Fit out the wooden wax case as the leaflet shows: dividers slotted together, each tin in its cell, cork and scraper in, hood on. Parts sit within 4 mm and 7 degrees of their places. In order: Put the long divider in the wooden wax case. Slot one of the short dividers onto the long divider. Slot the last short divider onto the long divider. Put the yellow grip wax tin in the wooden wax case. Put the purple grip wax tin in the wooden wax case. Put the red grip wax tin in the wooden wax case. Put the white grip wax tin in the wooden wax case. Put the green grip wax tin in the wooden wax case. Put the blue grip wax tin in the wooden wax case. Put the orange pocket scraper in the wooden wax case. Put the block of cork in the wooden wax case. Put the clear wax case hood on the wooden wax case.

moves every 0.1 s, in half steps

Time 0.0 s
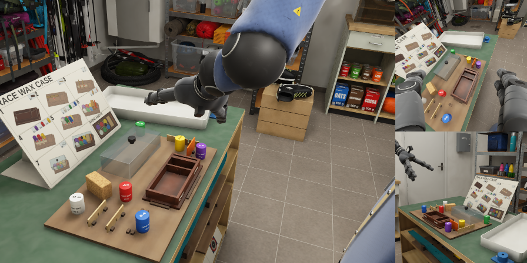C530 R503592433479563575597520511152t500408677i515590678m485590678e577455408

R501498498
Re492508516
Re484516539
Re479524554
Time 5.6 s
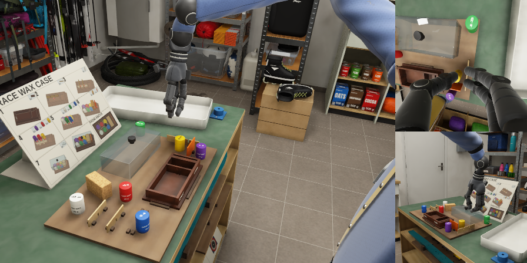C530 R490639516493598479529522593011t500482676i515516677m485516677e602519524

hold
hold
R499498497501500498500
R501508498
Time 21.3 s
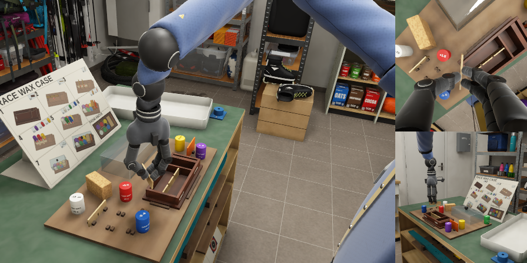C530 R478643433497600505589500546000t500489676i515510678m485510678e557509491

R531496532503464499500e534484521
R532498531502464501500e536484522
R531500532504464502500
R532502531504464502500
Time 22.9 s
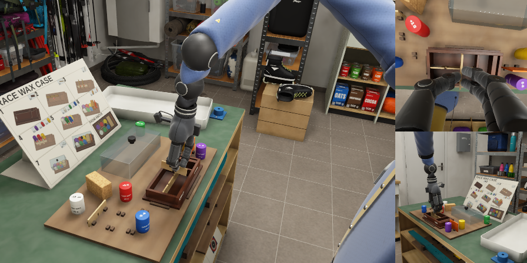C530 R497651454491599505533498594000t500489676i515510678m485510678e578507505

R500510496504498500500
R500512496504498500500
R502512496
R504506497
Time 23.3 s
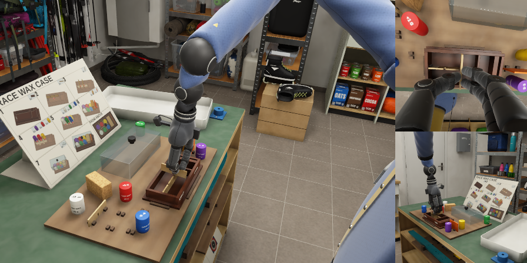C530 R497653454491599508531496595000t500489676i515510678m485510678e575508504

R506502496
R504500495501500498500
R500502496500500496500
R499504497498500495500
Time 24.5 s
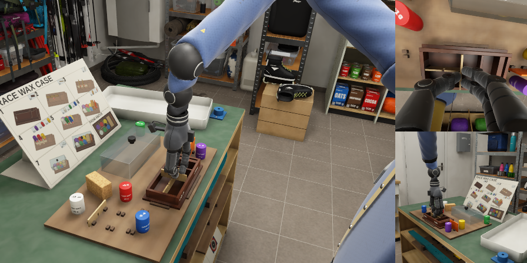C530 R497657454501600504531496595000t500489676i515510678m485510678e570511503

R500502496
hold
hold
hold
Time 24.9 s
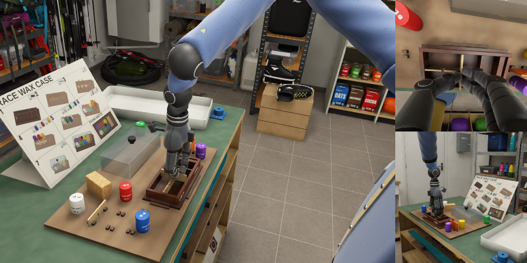C530 R497657454501600504531496595000t500489675i515510678m485510678e570511503

R501500498t500506498i500494498m500494498
R501498498t500499500i500499500m500499500
Rt500498500i500501500m500501500
Rt500497500i500503500m500503500
Rt500497500i500504500m500504500
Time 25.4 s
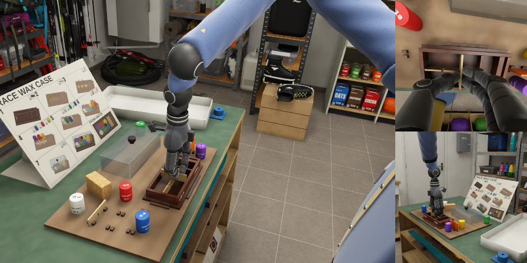C530 R497657454501600504531496595002t500487676i515511678m485511678e570511503

Rt500495500i500506499m500506499
R502494496t500493501i500505500m500505500
R502490496t500492501i500503500m500503500
Rt500496501
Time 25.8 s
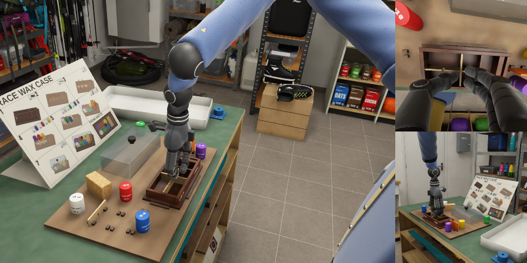C530 R497657454501600504531496595014t500481676i515517678m485517678e571511503

R499494497t500500501
Rt500502500
hold
R502496496
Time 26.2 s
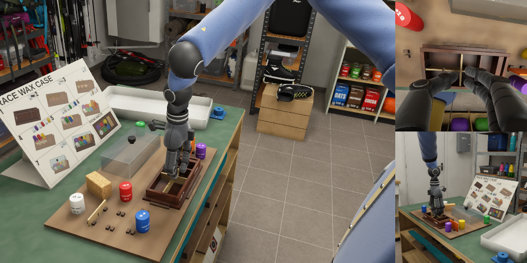C530 R497656454501600504531496595014t500481676i515517678m485517678e571511503

R500484496501502507500
R497472492502506514500
R493470488503510521500e530486512
R486478482502516528500
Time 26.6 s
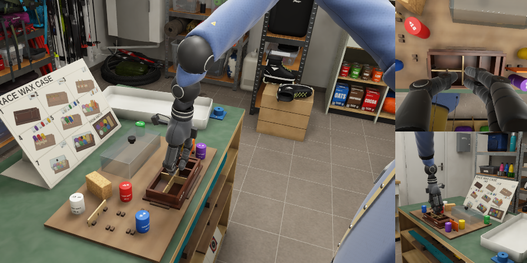C530 R495652452489599506536498593014t500481676i515517678m485517678e575508504

R479484479502520529500
R476486475500522529500
R473488474498524528500
R471490473494526526500
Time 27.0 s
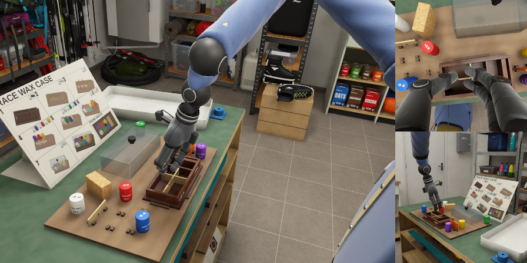C530 R489649448471595509551508586014t500481676i515517678m485517678e577509506

R472492471493526523500
R468492469492528523500e486512498
R467492467491528520500
R465492466490528517500
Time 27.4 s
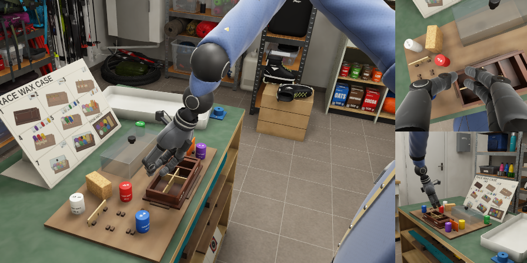C530 R482648442459591510565521573014t500481676i515517678m485517678e574511505

R465494466488528516500
R463494467486530516500
R461496466483530512500
R459496465484530510500
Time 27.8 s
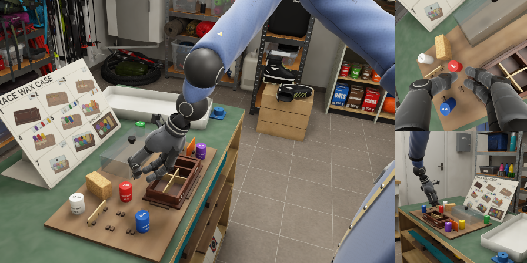C530 R474647436453588510577535554014t500481676i515517678m485517678e567514502

R459496465483530508500e465514481
R460496463483530503500
R460496463482530500500
R460498463481530498500
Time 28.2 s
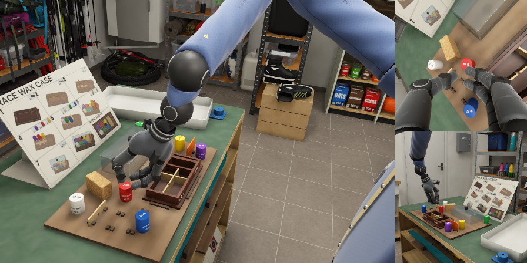C530 R465647428454588510586542531014t500481676i515517678m485517678e559517497

R458498467482530496500
R460500468484530492500
R461498466485530491500e460516468
R463498467485530489500e461514466
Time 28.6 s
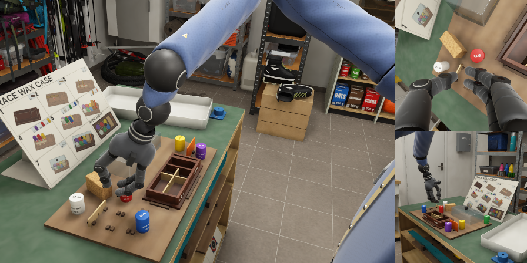C530 R458647423460591508591539509014t500481676i515517678m485517678e551520491

R462500469485528484500e460518468
R463502471486528482500
R466504473487526481500
R468504474491526478500
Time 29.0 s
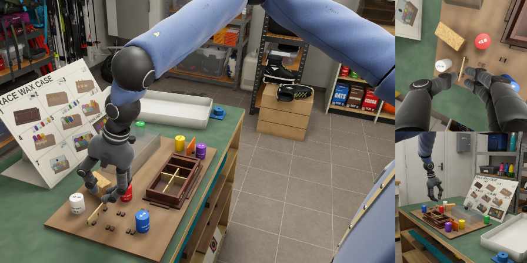C530 R449648416475597505595525483014t500481676i515517678m485517678e543524484

R470502475491524476500
R474506476492520474500
R476510484493516472500
R483510490496512476500
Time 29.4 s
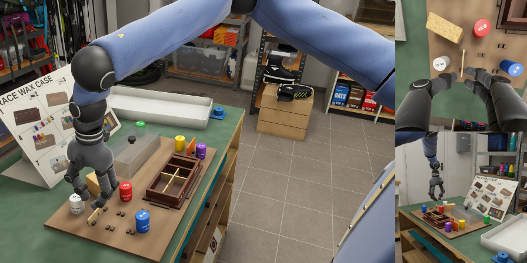C530 R444650413495600501595505469014t500481676i515517678m485517678e533528474

R491506491499506484500
hold
hold
hold
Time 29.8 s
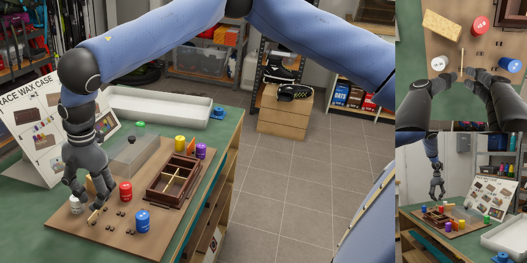C530 R444651412500600501595501468014t500481676i515517678m485517678e530530469

R503526499499500502500
R503554499
R502558496
R499540493e492524498
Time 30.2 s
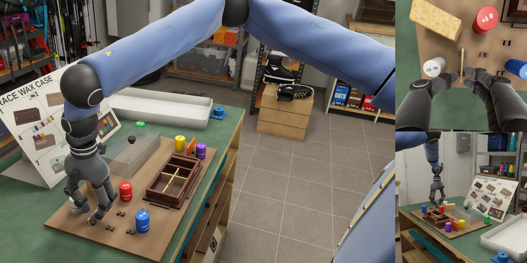C530 R444659412499600501595501467014t500481676i515517678m485517678e528536470

R501520494
hold
hold
hold
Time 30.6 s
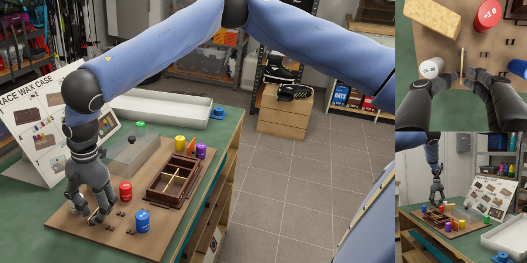C530 R444662412499600501595501468014t500481676i515517678m485517678e528537470

R500498500500498500500t500504500i500496500m500496500
Ri500495500m500495500
R502498501t500504500m500495500
Rt500504500i500495500m500495500
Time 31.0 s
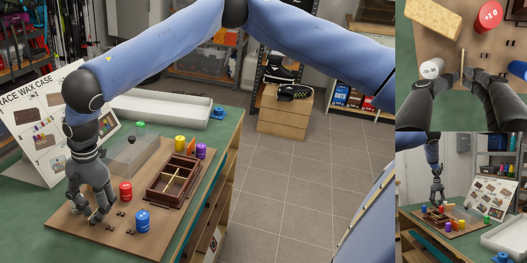C530 R444662412499600501595501468005t500485676i515513678m485513678e528537470

R501498498t500504500i500495500m500495500
Rt500504500i500495500m500495500
Rt500502499i500498499m500498499
R501494498t500507496i500495497m500495497
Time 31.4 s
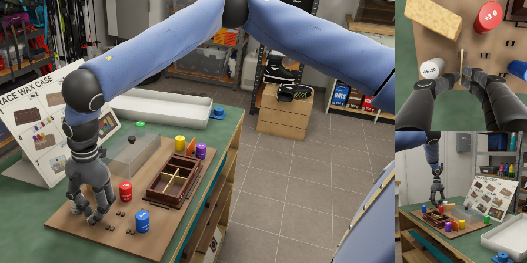C530 R444662412499600501595501468001t500487677i515510679m485510679e528537470

R503476499t500512494i500491496m500491496
R506454501500496500500t500514493i500490495m500490495
R520442509500484500500i500490496
R534444518498472499500t500513495m500490496
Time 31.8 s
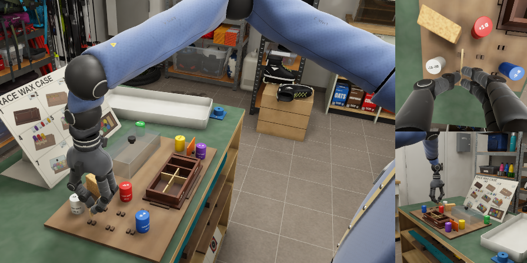C530 R447653414499600500597501476000t500488675i515509677m485509677e531531471

R542456524497464501500
R544468525498462499500
R542478524496464498500
R541480521496464498500
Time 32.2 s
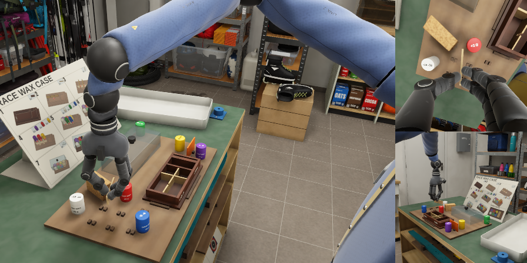C530 R456647419499600498600501502000t500489676i515510678m485510678e539524479

R543486522498464499500e532476526
R543486522499464497500
R541488521497464496500
R540490523497464496500
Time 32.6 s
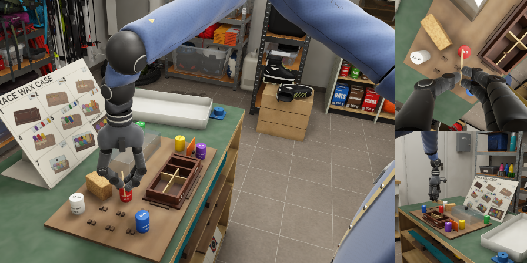C530 R464645424501600496596500529000t500489676i515510678m485510678e546518485

R542492524498464499500
R543494522498464499500
R543494520499464497500
R541494521499464497500
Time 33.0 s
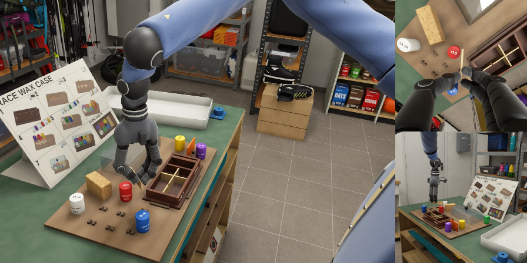C530 R472644429502600496586500550000t500489676i515510678m485510678e553515490

R541496521499464497500e524484514
R542498524499464497500e525482512
R540498523499464497500
R541500521499464497500
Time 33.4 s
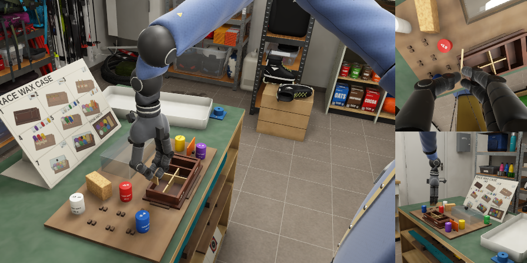C530 R482644435505600496568500574000t500489676i515510678m485510678e559510493

R543504522499464497500
R543504522500464496500
R543506522500464496500
R541510521499464497500
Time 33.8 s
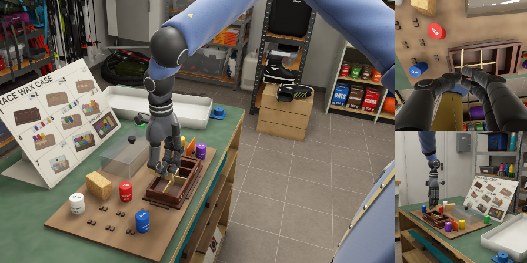C530 R491646440508600497546499589000t500489676i515510678m485510678e564508496

R537518520499468497500
R531522515500474496500e503500504
R517516506501486498500
hold
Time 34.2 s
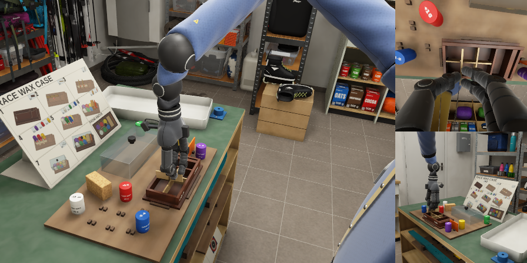C530 R496649443510599498532499595000t500489676i515510678m485510678e566507497

hold
hold
R499504497501498498500
R497512496
R498516495
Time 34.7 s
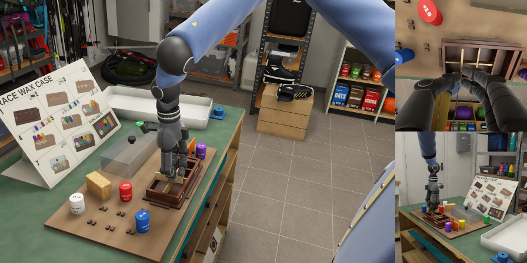C530 R496651443511599498531498595000t500489676i515510678m485510678e565508496

R499512497
R498506499502500501500
R496502500
R496500498501500503500
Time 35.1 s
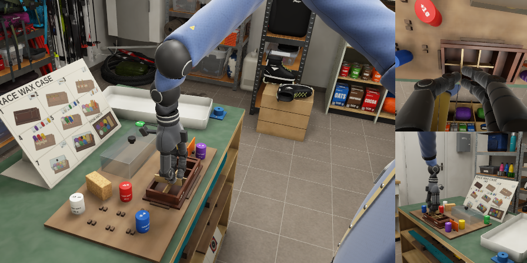C530 R495653443510599499531498595000t500489676i515510678m485510678e564509496

R499502497502500505500
R502504496502500505500
R504506497503500508500
R504510495503500508500
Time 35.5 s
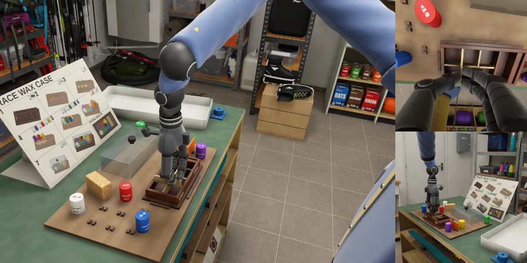C530 R495654443506600500531498595000t500489676i515510678m485510678e565510497

R505510494503500508500
R505510494503500508500
R504508495503500508500
R504504497
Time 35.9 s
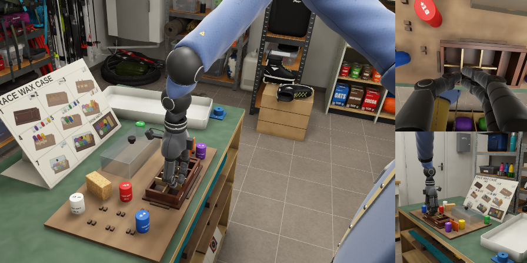C530 R496657443500600502531498595000t500489676i515510678m485510678e565511499

R504502502
R503500499
R500500496
hold
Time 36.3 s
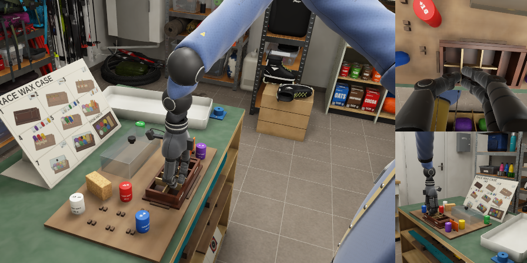C530 R496657443500600502531498595000t500489676i515510678m485510678e566511499

R501500498
R501500498
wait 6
R501498498t500510495i500492496m500491496
R501496498t500504498i500496498m500496498
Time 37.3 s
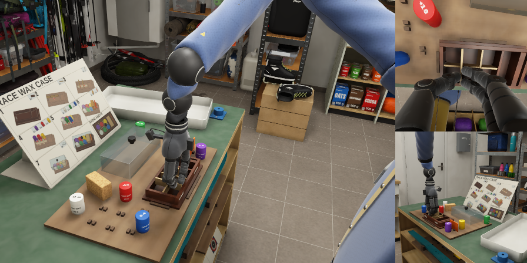C530 R496657443500600502531498595000t500488676i515509678m485510678e566511499

Rt500499500i500501500m500501500
Rt500498500i500502500m500502500
Rt500497500i500503500m500503500
Rt500496500i500504500m500504500
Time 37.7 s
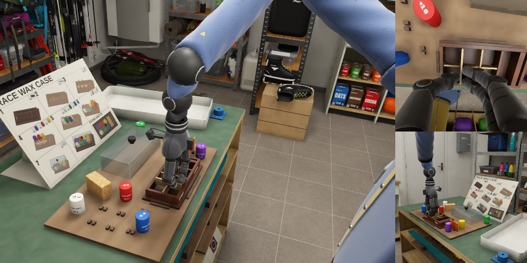C530 R496657443500600502531498595003t500486676i515512678m485512678e566511499

R499492497t500495500i500505500m500505500
R499488497t500497500m500505500
Rt500498500i500503500m500503500
R502496496
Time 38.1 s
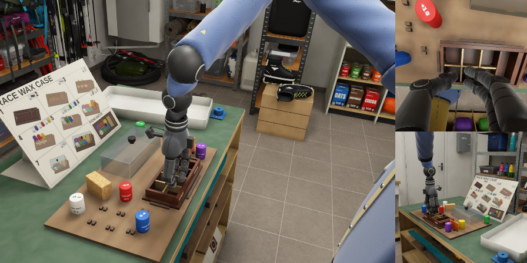C530 R496656443500600502531498595012t500482676i515516678m485517678e566510499

hold
hold
R502484501504500506500
R502472505507500514500e527476504
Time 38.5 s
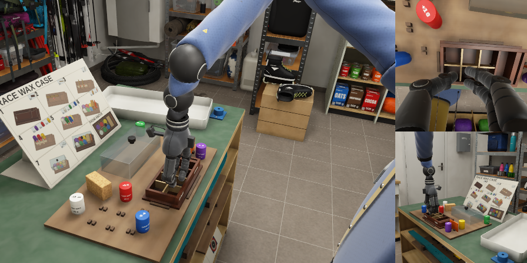C530 R496655443499600503531498595013t500481676i515517678m485517678e567510499

R504468515510500525500
R506476525514500531500
R506482538515502534500
R506486547515502534500
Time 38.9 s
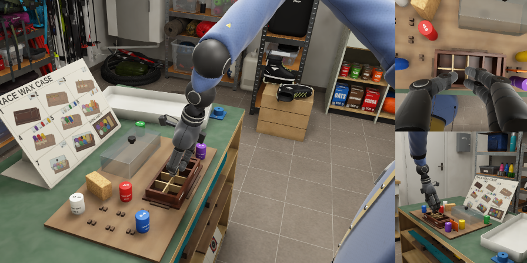C530 R497650449479597512532496595014t500481676i515517678m485517678e576505503

R506486562514504535500
R504484575512504535500e575514553
R506486591510504531500e590524562
R506488600507504523500e599534567
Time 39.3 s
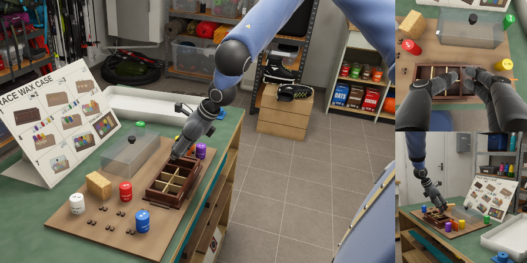C530 R497647468455587521536496593014t500481676i515517678m485517678e591506513

R505492606503504512500e604538565
R502492607497504501500e599540558
R499496606490504489500e587564559
R498498598486504478500e565580555
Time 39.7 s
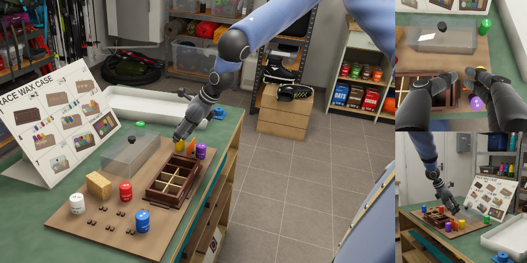C530 R497647491458589518539499592014t500481676i515517678m485517678e611515525

R497504581485504471500e522562533
R497506558484504468500e484524506
R496506536486502469500
R497508521489502473500
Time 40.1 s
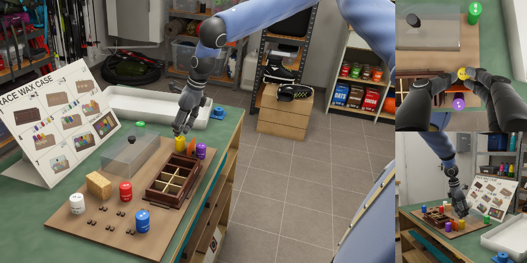C530 R498649502477597509540501591014t500481676i515517678m485517678e611522528

hold
R499500502498500495500
R503498499
hold
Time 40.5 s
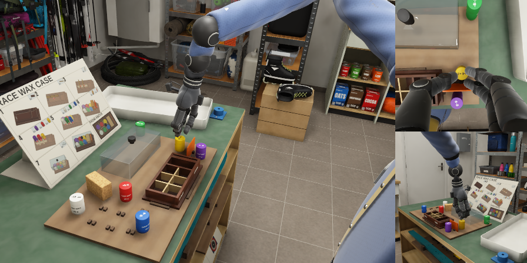C530 R498650503484598506541501591014t500481676i515517678m485517678e608522527

hold
hold
hold
R498496495
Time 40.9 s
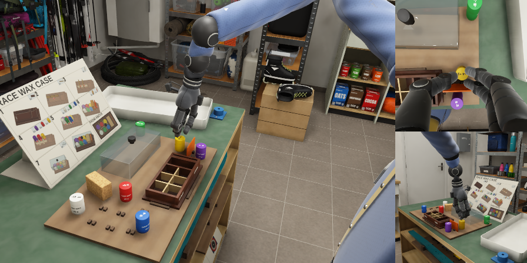C530 R498650503484598506541501591014t500481676i515517678m485517678e607522527

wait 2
R501498498
hold
R501500498t500491500i500509500m500509500
R501506498500502500500t500486500i500514500m500514500
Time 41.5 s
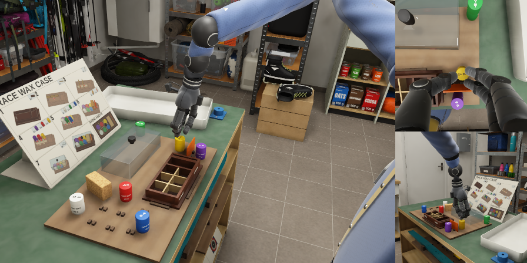C530 R497650503484598506541501591014t500481676i515517678m485517678e607523527

R501514498
R503524499
R504528497
R504526495
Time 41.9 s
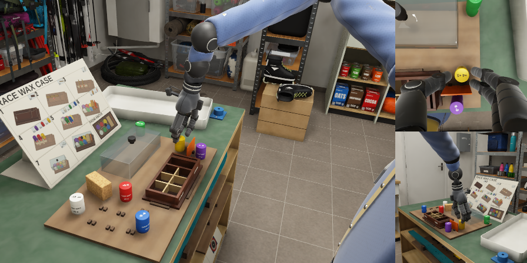C530 R498655503484599506541501591041t500468676i515531678m485531678e606526528

R503516495
R502506496
hold
hold
